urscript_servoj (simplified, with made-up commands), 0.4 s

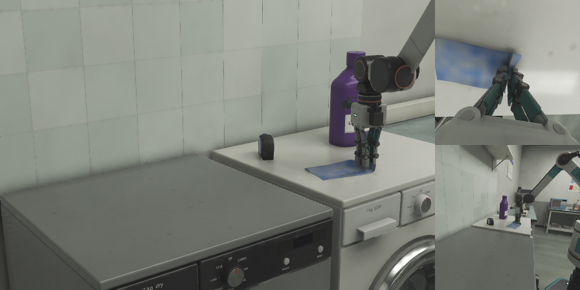R joints 60 48 143 0 90 0, 354 -555 26, 0 0 -100, -87 -50 0, 9. Torso joints 147. Camera 479 1189 552, 16 -95 -27, -99 -16 -1
servoj([1.0441, 0.8332, 2.4898, 0.0020, 1.5721, 0.0065])
rq_move(237)
set_torso([0.147])

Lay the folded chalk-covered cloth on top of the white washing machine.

servoj([1.0516, 0.8262, 2.4902, 0.0021, 1.5653, -0.0013])
rq_move(170)
